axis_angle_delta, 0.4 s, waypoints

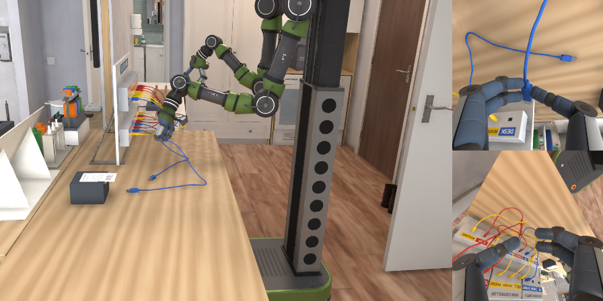R 423 -367 1080, 22 26 -94, -77 64 1, 21, tips 0 -19 129, 12 19 130, -12 18 131. L 571 132 930, 18 -19 -97, 44 89 -9, 8, tips 0 12 127, 12 -13 130, -12 -13 130. Base. Camera 543 1747 1429, -14 -94 -31, -99 13 5

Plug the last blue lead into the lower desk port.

right position: 0.0 0.0 0.0; gripper: 2.1; thumb: 0.0 0.0 0.0; index: 0.0 0.1 0.0; middle: 0.0 0.1 0.0
left position: 5.4 -9.9 -1.2; rotation: -0.14 0.00 0.99 18.9; gripper: 0.0; thumb: 0.0 -0.9 -0.3; index: 0.0 1.2 -0.8; middle: 0.0 1.2 -0.7
base: 0.0 0.0 0.0
